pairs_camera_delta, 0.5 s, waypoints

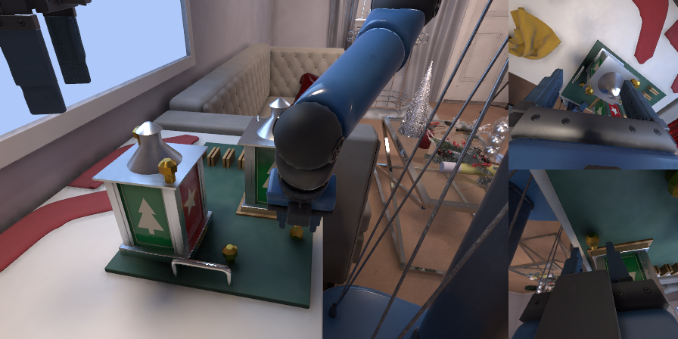R 77 89 508, 8 57 82, -98 -10 16, 42. L -209 -92 316, -3 85 53, -23 -52 82, 94. Base. Camera 1179, 0 -86 -51

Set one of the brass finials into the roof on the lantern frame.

R: position x=+3 y=+22 z=+23 rotation rx=+1.0 ry=+1.2 rz=+2.2 grip=-27 | L: position x=+0 y=+0 z=+0 | base forward=+0 left=+0 turn_left=+0.0
